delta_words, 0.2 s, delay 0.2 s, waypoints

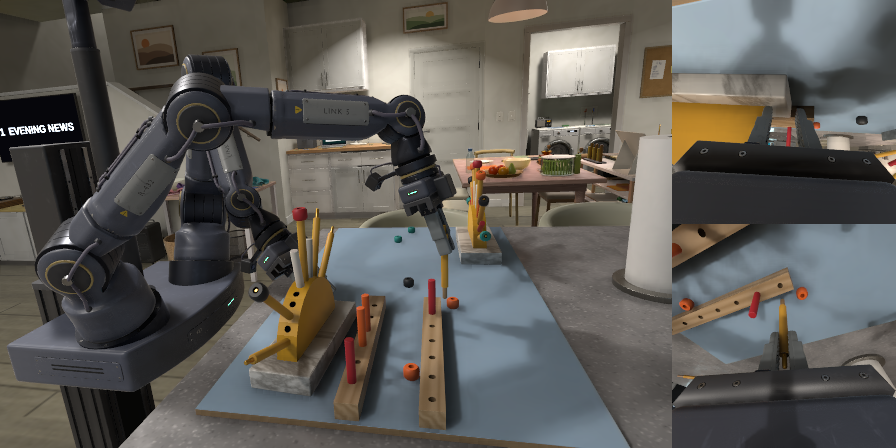R 170 221 667, 30 94 -16, 49 0 87, 11. L -45 306 702, 64 68 -36, 47 2 88, 30. Base. Camera 361, -2 25 97, 100 7 0

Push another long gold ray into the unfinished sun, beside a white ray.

R left 90 up 80 near 30 tipaway 9 cw 1 tipright 3 close 11 L left 1 down 16 away 3 tipaway 2 tipleft 2 B500500500
